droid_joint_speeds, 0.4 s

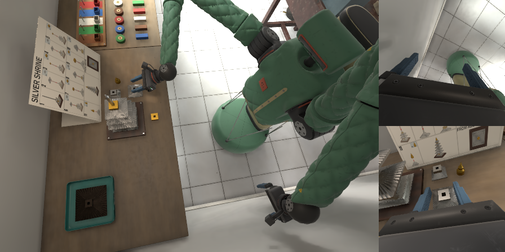R joints 111 57 -116 126 -150 74 97, 799 -296 58, 86 -20 -47, -23 -97 0, 54. L joints 167 -11 140 137 26 43 123, 440 455 131, 0 0 -100, 0 -100 0, 110. Torso joints 379. Base. Camera 772 230 880, -19 -25 -95, -92 38 9

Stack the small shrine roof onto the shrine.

[-0.04, 0.00, 0.00, 0.00, -0.05, -0.01, 0.02, 0.51, 0.00, 0.00, 0.00, 0.00, 0.00, 0.00, 0.00, 0.00, 0.000, 0.000, 0.000, 0.000]
